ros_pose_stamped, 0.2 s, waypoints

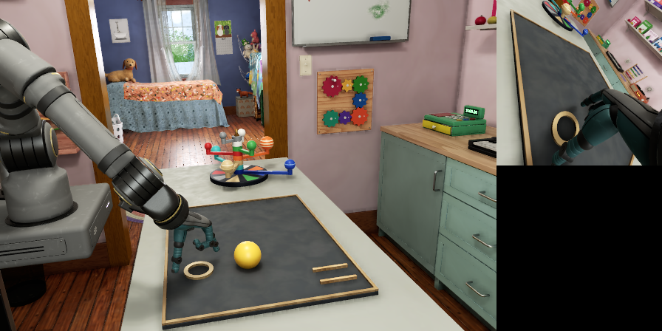R 398 -206 39, 0 0 -100, 82 57 0, 61, tips 13 -10 103, 13 90 104, 6 37 62. Base. Camera 406 -877 421, 14 95 -29, 99 -16 -5
pose: {position: {x: 0.3984, y: -0.2058, z: 0.0391}, orientation: {x: -0.464, y: -0.886, z: -0.001, w: 0.002}}
gripper: {position: 0.0609}
thumb: {thumb_x: 0.0126, thumb_y: -0.0103, thumb_z: 0.1033}
index: {index_x: 0.0130, index_y: 0.0895, index_z: 0.1036}
middle: {middle_x: 0.0056, middle_y: 0.0368, middle_z: 0.0625}
base: {forward: 0.0000, left: 0.0000, turn_left: 0.000}

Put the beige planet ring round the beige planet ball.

pose: {position: {x: 0.3980, y: -0.2058, z: 0.0343}, orientation: {x: -0.464, y: -0.886, z: -0.001, w: 0.002}}
gripper: {position: 0.0503}
thumb: {thumb_x: 0.0126, thumb_y: -0.0033, thumb_z: 0.1043}
index: {index_x: 0.0130, index_y: 0.0775, index_z: 0.1006}
middle: {middle_x: 0.0056, middle_y: 0.0368, middle_z: 0.0623}
base: {forward: 0.0000, left: 0.0002, turn_left: 0.000}
